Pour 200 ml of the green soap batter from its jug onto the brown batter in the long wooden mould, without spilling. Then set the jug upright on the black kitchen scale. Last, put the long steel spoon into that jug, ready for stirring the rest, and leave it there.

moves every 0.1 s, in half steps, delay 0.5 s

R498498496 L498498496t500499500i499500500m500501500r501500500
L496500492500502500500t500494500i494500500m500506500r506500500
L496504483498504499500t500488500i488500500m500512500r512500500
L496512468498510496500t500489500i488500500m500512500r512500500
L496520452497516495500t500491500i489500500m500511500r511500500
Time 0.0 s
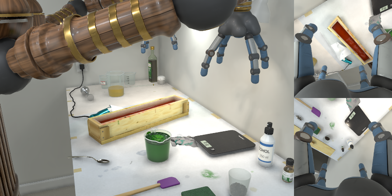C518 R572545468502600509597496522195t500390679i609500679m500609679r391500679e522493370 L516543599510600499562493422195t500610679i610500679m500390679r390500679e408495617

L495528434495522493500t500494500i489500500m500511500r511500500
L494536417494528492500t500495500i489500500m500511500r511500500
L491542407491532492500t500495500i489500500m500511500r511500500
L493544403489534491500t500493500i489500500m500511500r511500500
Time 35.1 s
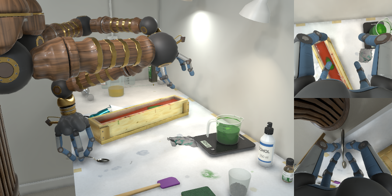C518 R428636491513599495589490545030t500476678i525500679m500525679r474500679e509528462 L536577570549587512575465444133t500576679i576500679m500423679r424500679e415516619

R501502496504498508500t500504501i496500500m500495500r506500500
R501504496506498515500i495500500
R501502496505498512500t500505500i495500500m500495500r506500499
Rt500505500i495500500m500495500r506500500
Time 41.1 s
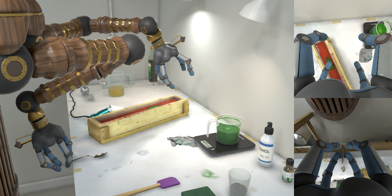C518 R412642486531595507549478584034t500474679i527501679m500527679r474500679e484531488 L536576570549587512575465444133t500576679i576500679m500423679r424500679e415516619

Rt500505500i494500500m500495500r505500500
Rt500505500i495500500m500495500r506500500
Rt500505500i495500500m500495500r506500500
Rt500505500i494500500m500495500r506500500
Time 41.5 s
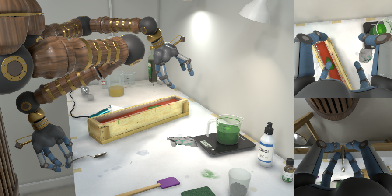C518 R412642486530595507549478584033t500474679i527501679m500527679r474500679e483531488 L536577570549587512575465444133t500576679i576500679m500423679r424500679e415516619

Rt500501500i498499499m500498499r503500499
Rt500505496i491499494m500491494r510500494
Rt500512493i482500490m500482490r518500489
Rt500515492i479500488m500479488r521500487
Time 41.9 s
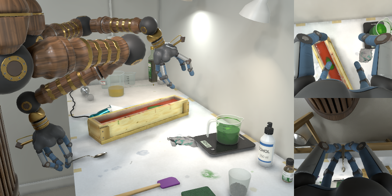C518 R413642486530595507549478584021t500480679i520500679m500521679r480500679e484531487 L536577570549587512575465444133t500576679i576500679m500423679r424500679e415516619

Ri484500491m500484491
Rt500496503i505500504m500505504r495500504
Rt500500503i502500504m500502504r498500504
Ri500500503m500500503r500500503
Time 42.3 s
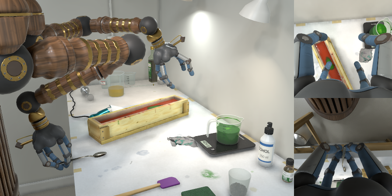C518 R413642486530595507549478584009t500486677i513500676m500514676r488500677e484531487 L536577570549587512575465444133t500576679i576500679m500423679r424500679e415516619

Rt500505500i497500501m500496501r504500501
Rt500507500i494500500m500494500r506500500
Rt500507499i494500499m500493499r506500499
Rt500507496i492500495m500491495r509500495
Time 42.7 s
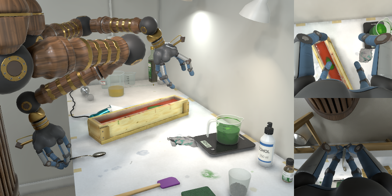C518 R413642486530595507549478584007t500486678i512500677m500513677r488500677e484531487 L536577570549587512575465444133t500576679i576500679m500423679r424500679e415516619

Rt500512492i484500490m500483490r517500490
Rt500518488i475500484m500475483r526500483
Rt500519489i474500484m500473483r527500483
hold
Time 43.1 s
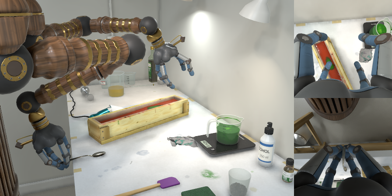C518 R413642486530595507549478584005t500488681i511500681m500513681r489500681e484531487 L536577570549587512575465444133t500576679i576500679m500423679r424500679e415516619

hold
hold
hold
Ri476499484m500475484r525500484
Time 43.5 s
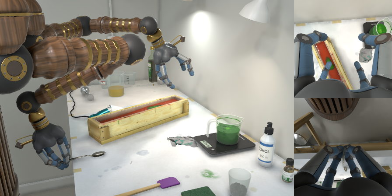C518 R413642486530595507549478584001t500490680i509501679m500511680r491500680e484531487 L536577570549587512575465444133t500576679i576500679m500423679r424500679e415516619

Rt500514491i481500488m501480487r520499487
Rt500505494i491501492m501490491r510498491
Rt500492498i507501498m502507498r493498497
Rt500485499i517501500m501518501r479499502
